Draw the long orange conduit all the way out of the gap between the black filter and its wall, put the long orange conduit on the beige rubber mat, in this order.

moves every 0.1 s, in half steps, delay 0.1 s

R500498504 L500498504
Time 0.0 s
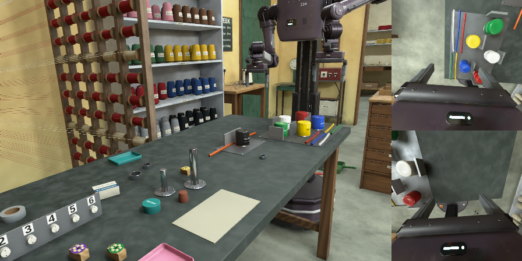C514 R588541654500600500423500563110e628507731 L651529569500600500423500563110e715431594

B499501498
R500500502 B498505494
B495511489
B493516483
B491521477
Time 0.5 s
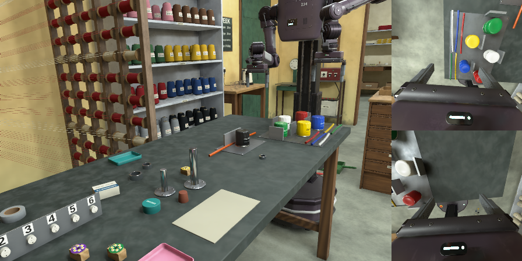C514 R589542655500600500424500565110e631507731 L650529569500600500424500565110e715431593

L506498501 B489526471
B486531466
B485536462
R502498502 B484540457
B482544453
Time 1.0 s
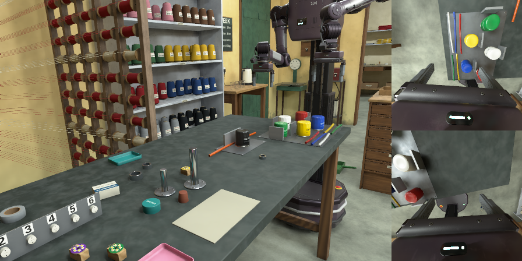C514 R599541661500600500433500574110e649507732 L649529568500600500433500574110e716431584

B480547449
B479550445
B479553442
B478557439
B477559437
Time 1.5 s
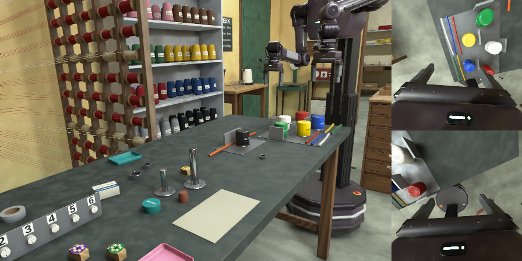C514 R617541668500600500450500587110e679507727 L646529567500600500450500587110e715431569

B476560435
B476561434
B476562434
B476562433
B476561433
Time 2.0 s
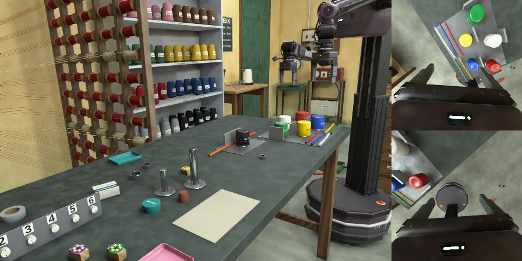C514 R640541671500600500474500596110e715507713 L643529566500600500474500596110e710431551

B476561434
B477560436
B477558437
B478556439
B479553442
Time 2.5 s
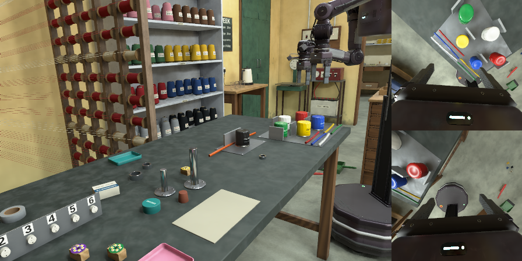C514 R663541669500600500499500600110e745507690 L639529566500600500499500600110e700431535

B480550446
B480547449
B482544453
B484539457
B485535462
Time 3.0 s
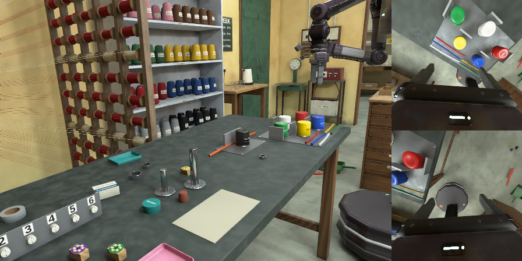C514 R680541663500600500519500598110e766507666 L636529567500600500519500598110e689431524

B487530467
B489526472
B491521477
B493516482
B495510488
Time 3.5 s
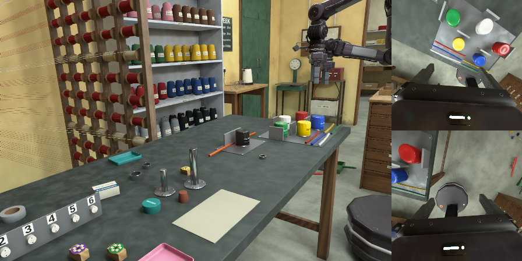C514 R689541658500600500530500596110e776507651 L634529567500600500530500596110e682431519

B497505495
hold
hold
hold
hold
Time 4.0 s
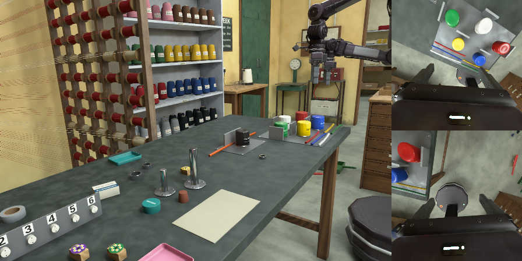C514 R690541657500600500531500595110e777507648 L634529568500600500531500595110e681431518

hold
hold
B500502499
B499506496
B499510493
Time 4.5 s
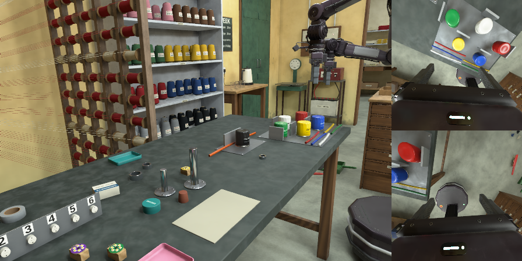C514 R690541657500600500531500595110e777507647 L634529567500600500531500595110e681431517

B498513491
B498517489
B498521486
B497524483
B497527481
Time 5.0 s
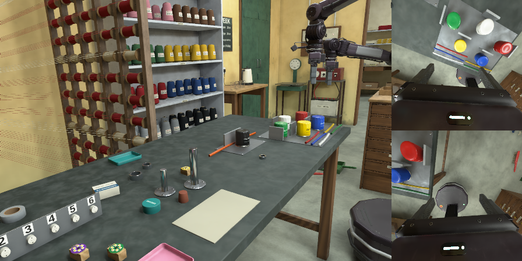C514 R691541653500600500535500594110e777507640 L632529565500600500535500594110e676431513

B497530479
B496534477
B496537475
B496540473
B495543471
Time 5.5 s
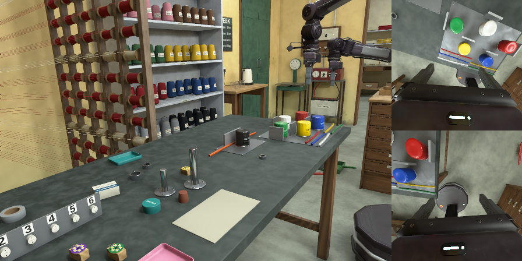C514 R692541643500600500543500590110e777507623 L626529561500600500543500590110e666431505

B495545468
B495548467
B495550466
B495552464
B495554462
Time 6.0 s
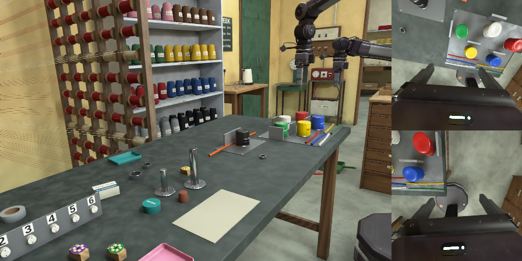C514 R692541627500600500555500584110e774507598 L615529555500600500555500584110e649431495

B495556462
B494558461
B494559460
B494560458
B495561458
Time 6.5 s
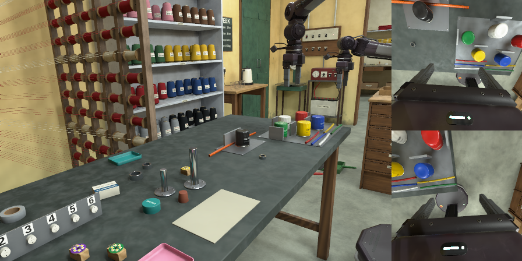C514 R690541610500600500567500574110e766507569 L602529550500600500567500574110e627431486

B495562458
B494563457
B494563457
B494562457
B494562457
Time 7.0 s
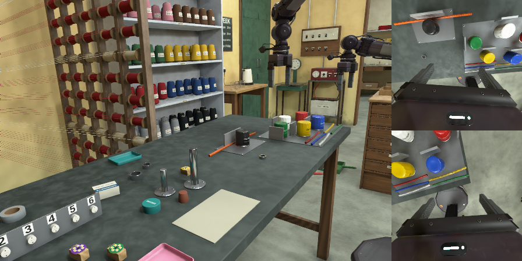C514 R683541591500600500578500562110e752507539 L587529547500600500578500562110e602431480

B494562457
B495561458
B495561459
B494559460
B494558460
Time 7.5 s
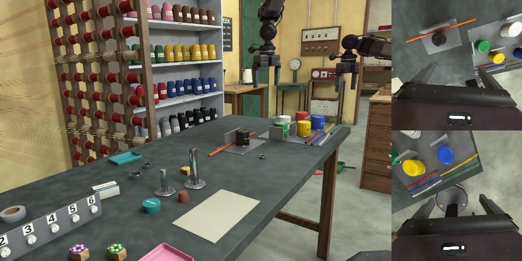C514 R675541575500600500587500549110e734507511 L573529547500600500587500549110e576431479

B495557461
B495555463
B495552464
B495550465
B495549466
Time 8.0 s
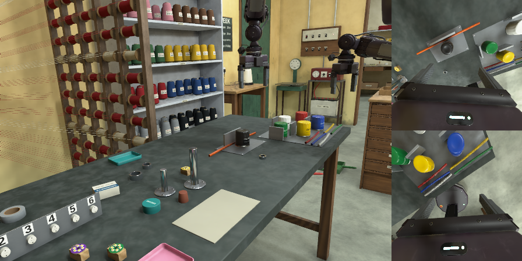C514 R665541561500600500594500535110e714507489 L560529548500600500594500535110e552431480

B495546468
B495543470
B496541473
B496538474
B496534476
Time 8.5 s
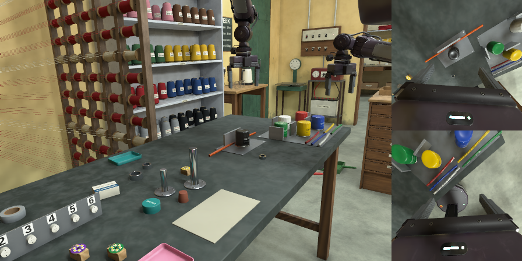C514 R655541551500600500597500524110e695507474 L550529551500600500597500524110e534431485

B496531478
B497528481
B497525483
B498521486
B498518488
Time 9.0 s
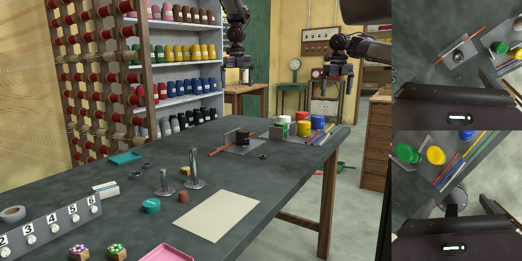C514 R649541545500600500599500517110e682507465 L544529553500600500599500517110e522431489

B498514490
B498510493
B499506496
hold
hold
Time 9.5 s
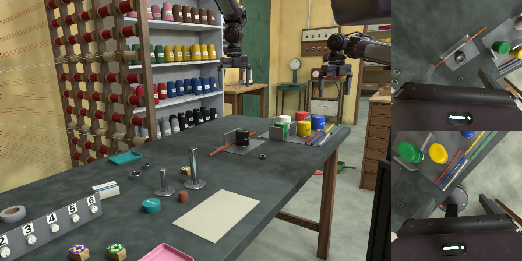C514 R646541543500600500599500514110e676507461 L541529554500600500599500514110e517431490

hold
hold
hold
L493510489502508500500
L488522480502516500500
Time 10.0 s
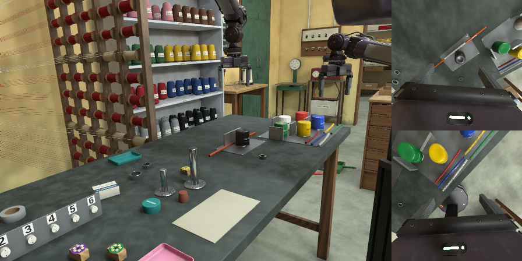C514 R646541544500600500599500514110e676507461 L541529554500600500599500513110e517431490

L483532472502524500500
L480538469504528500500
L478542467506530501500
L478542467504532500500
L478544465504532500500
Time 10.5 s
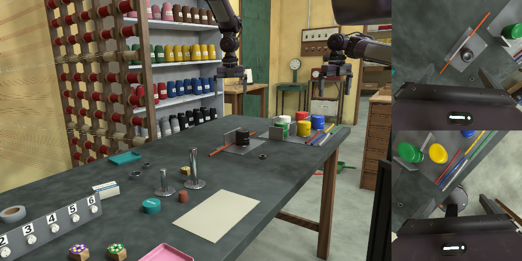C514 R646541543500600500599500514110e676507461 L535540547500600503599500488110e512434484

L478544465504530499485
L476544465504530499500
L476542467504530499470e492506485
L474542465504530499500
L473542460504530499460
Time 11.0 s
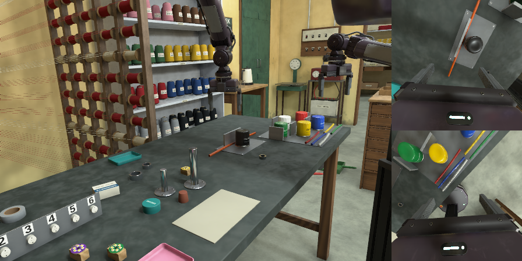C514 R646541543500600500599500514110e676507461 L528552538503600506591500459108e508437477

L468540452504530499465e485520462
L464536447504528499464e483524456
L466528451502520498500
L472518462502514498500
L487508478502508500500
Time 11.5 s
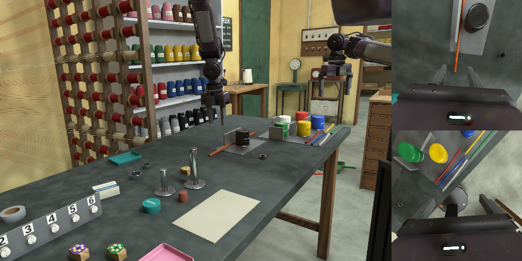C514 R646541543500600500599500514110e676507461 L518563525507599508578500438050e504441467

hold
hold
hold
hold
hold
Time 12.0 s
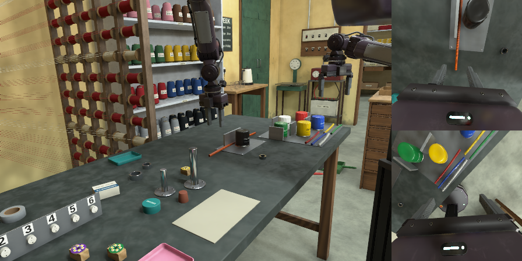C514 R646541544500600500599500514110e676507461 L517563524507599508577500436050e504441465

L502496496
hold
hold
L502496498
hold
hold
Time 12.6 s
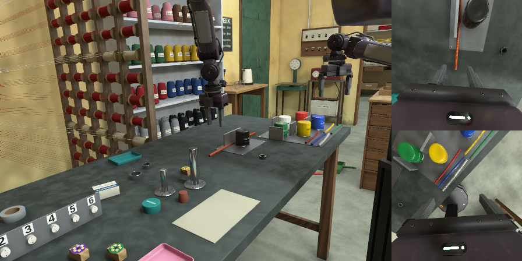C514 R646541543500600500599500514110e676507461 L517563523507599508577500436050e504441465

L506520501500500500484
L507542505
L509558509
L511566511
L511568511
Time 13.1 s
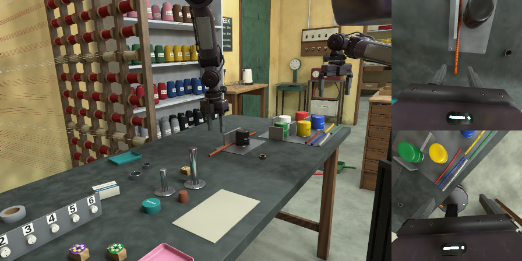C514 R646541543500600500599500514110e676507461 L518570524507599508577500436050e506445470

L511564509
L509558507
L505548505
L504536502
L504524500
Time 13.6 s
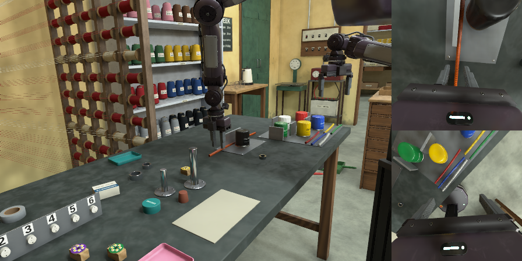C514 R646541543500600500599500514110e676507461 L520589527507599508577500436034e514458479

L504512499
hold
hold
L502496500500500500466
hold
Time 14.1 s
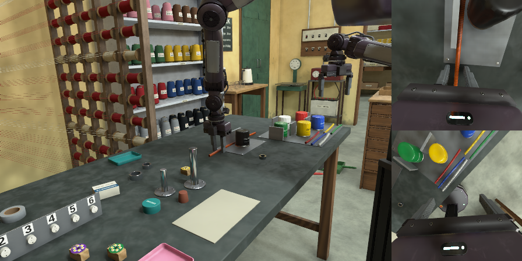C514 R646541543500600500599500514110e676507461 L521593528507599508577500436034e516460480

L502498498
hold
hold
hold
hold
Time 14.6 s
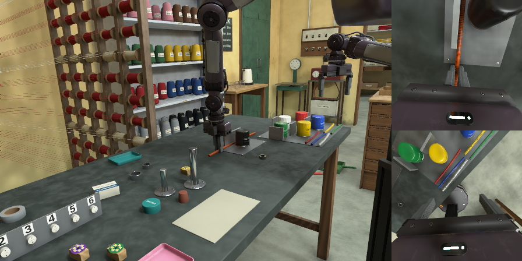C514 R646541543500600500599500514110e676507461 L521593528507599508577500436008e516461480

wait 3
L484490480e493488495
L463482457
L449476439
L444472429
L443470426
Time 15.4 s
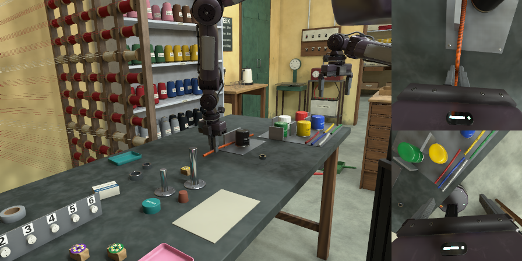C514 R646541544500600500599500514110e676507461 L514590520507599508577500436008e511456474

L443472426
L443474426
L441474426
L439476424
L437480422
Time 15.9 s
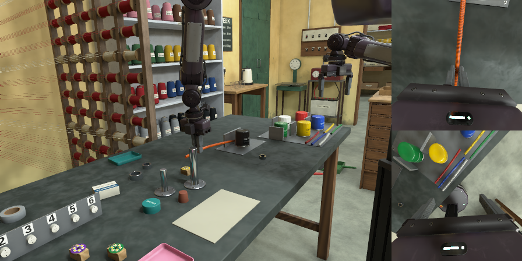C514 R646541543500600500599500514110e676507461 L499583502507599508577500436008e503447457

L438482420
L437480422
L439480426
L443482426
L451484437
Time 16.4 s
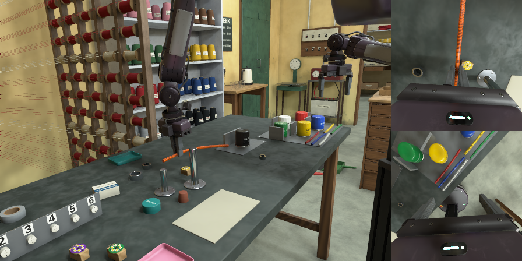C514 R646541543500600500599500514110e676507461 L479578478507599508577500436008e501442444

L464488451
L481492473
L497496492
hold
hold
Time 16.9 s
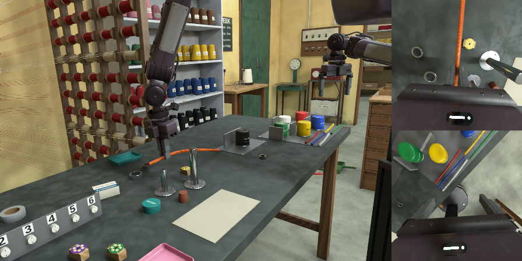C514 R646541543500600500599500514110e676507462 L470575468507599508577500436008e500440440

hold
hold
L506478481500504500500
L511458461500508500500
L515440445502510500500
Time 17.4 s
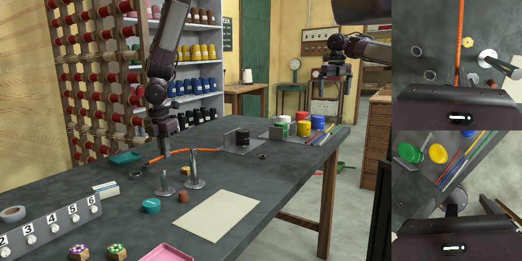C514 R646541544500600500599500514110e676507461 L471572465507599507576500435008e500439438

L520430436502514500500
L521426430500514500500
L521426430500514498500e524444437
L519432426500516498500e527444447
L518440422500516500500e533448446
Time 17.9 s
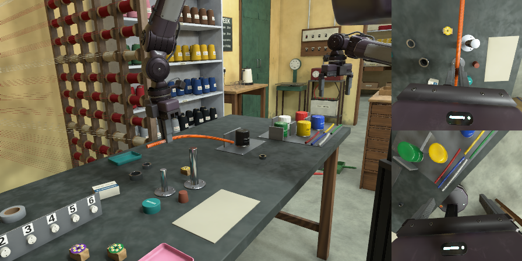C514 R646541543500600500599500514110e676507462 L476553447508599507567500425008e505424416

L517452415500518500500
L516466403500520500500
L513482399500520500500
L510496401500520500500
L508510402500520500500
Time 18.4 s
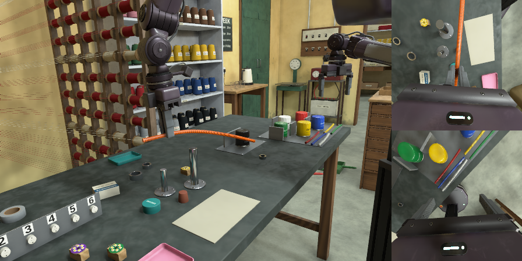C514 R646541543500600500599500514110e676507462 L479544425508599506553500415008e514411405

L507524410500518500500e499516494
L506540424500514500500
L506550440500512500500
L505538462
L504522484
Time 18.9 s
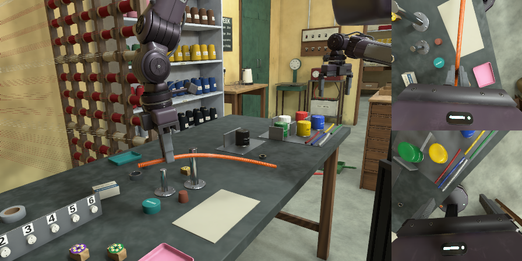C514 R646541543500600500599500514110e676507462 L481554401510599504539500408008e513416404

L503516494500502500500
L503514494
L503514492
L485510492499502506500e514522471
L479508491497502508500e541540431
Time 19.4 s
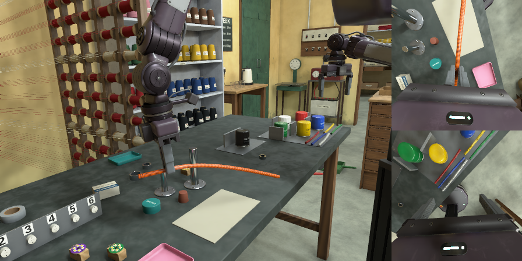C514 R646541544500600500599500514110e676507462 L480559399510599504537500407008e511421406

L502498498500500500500e500502500
Le475480541
hold
hold
hold
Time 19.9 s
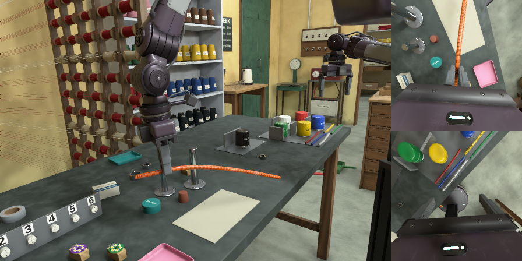C514 R646541543500600500599500514110e676507462 L479559399509600504537500407008e512422403

hold
hold
hold
L502498498
hold
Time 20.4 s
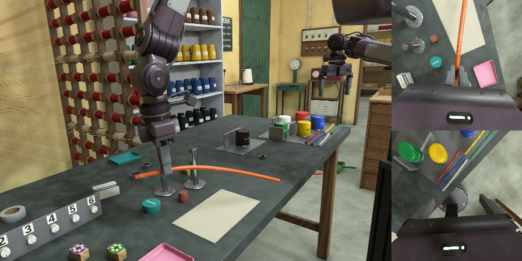C514 R646541543500600500599500514110e676507462 L479559399508600504537501407008e512422403

hold
hold
hold
hold
hold
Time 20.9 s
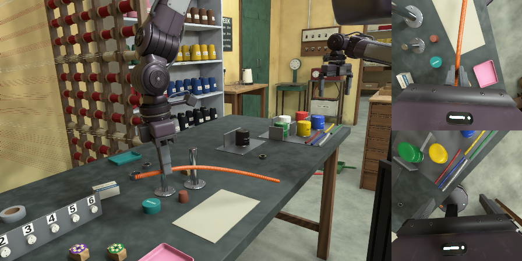C514 R646541543500600500599500514110e676507462 L479559399509600504537501407008e512422403

hold
hold
hold
hold
hold
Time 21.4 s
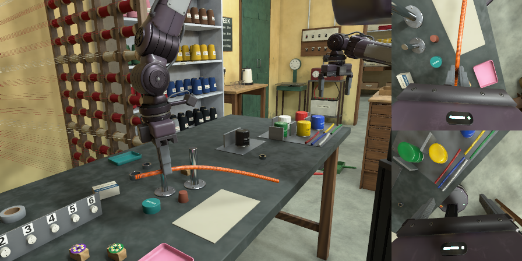C514 R646541543500600500599500514110e676507462 L479559399509600504537501407008e512422403

hold
hold
hold
hold
hold
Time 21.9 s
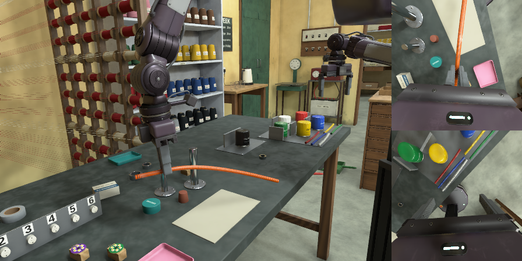C514 R646541543500600500599500514110e676507462 L479559399509600504537501407008e512422403

hold
hold
hold
hold
hold
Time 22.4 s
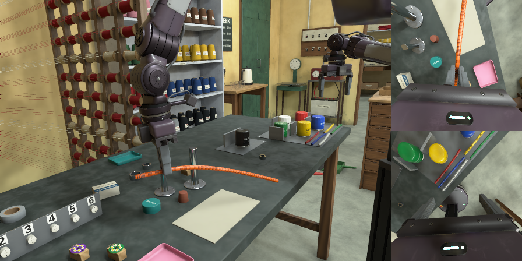C514 R646541543500600500599500514110e676507462 L479559399509600504537501407008e512422403

hold
hold
hold
hold
hold
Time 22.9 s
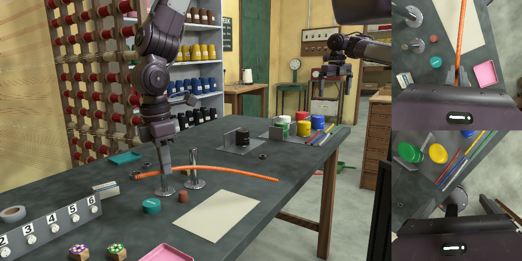C514 R646541543500600500599500514110e676507462 L479559399509600504537501407008e512422403

hold
hold
R502498500502500500500 L498510498500500502500e521528464
R501500504 L499524496e540558435
R501500504504500502500e501500504 L506534497500500498500e541578443
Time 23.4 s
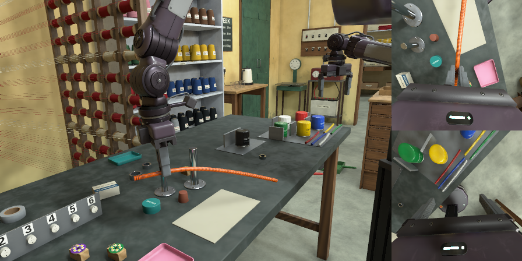C514 R646541544500600501599500514110e676506462 L478561399508600504537501407008e514425400

R503500510507500505500 L509544495e541594459
R502500516509500505500 L508554497e542604473
R500502518510500503500 L508558499e531604492
R499502520510500503500 L506558501e525592507
R502500516508500503500 L506556499500500500500e518584518
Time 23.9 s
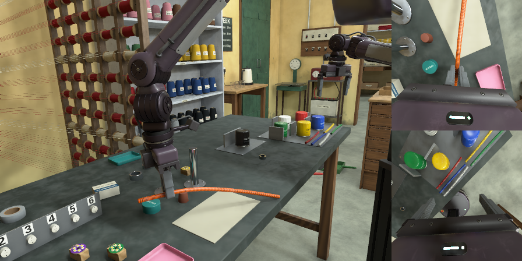C514 R646542547497600507599502514110e677507462 L480573398509600504537500407008e526450389

R503500508506500503500 L504556497e515578528
R502500502 L504550497500500500500e508568533
L502544498e503554537
L502534498e498540532
L502524498e497528526
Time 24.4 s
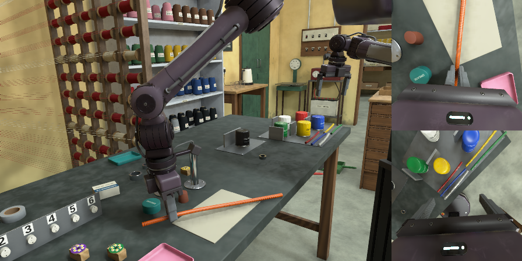C514 R646542550496599511599503514110e679507462 L481590398510599504537500407008e530470396

L502512498e496516516
R502498498 Le497506508
hold
hold
hold
L502498500
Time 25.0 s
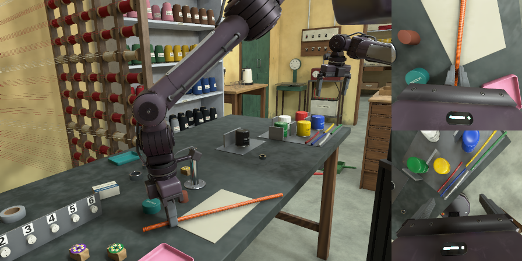C514 R646542550496599511599503514110e679507462 L481592398509599504537500407008e530473400

R504498499
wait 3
L502498498500500500518
L502494498500500500532e502506500
L502472500e514498482
L500448498500500500540e518482466
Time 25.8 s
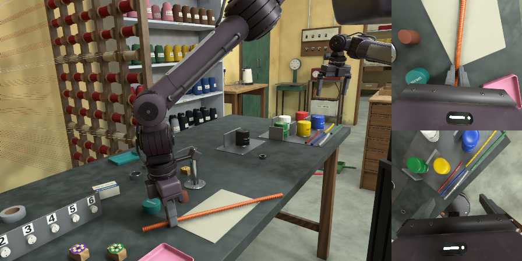C514 R646542550496599511599503514110e679507462 L481592398509599504537500407014e530474399

L491428493500500500535e510468465
L483420490500500500540
L469420486500500500529
L460424483502500498538
L460434485
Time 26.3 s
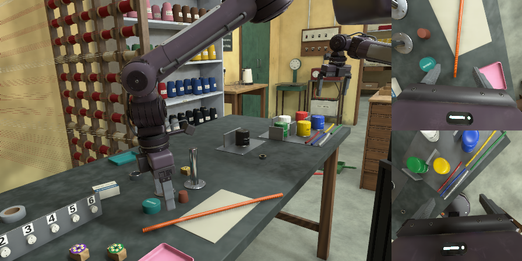C514 R646542550496599511599503514110e679507462 L476573396509600503537500407085e532465391

L469448486500500500500
L485470492
hold
hold
hold
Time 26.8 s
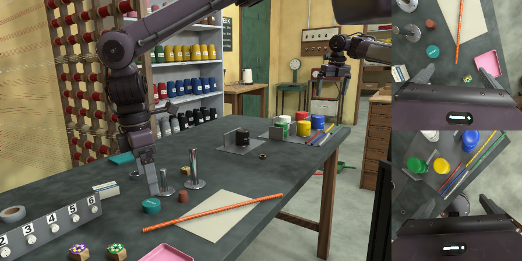C514 R646542550496599511599503514110e679507462 L469562393510599504537500407109e528459391

hold
hold
hold
hold
hold
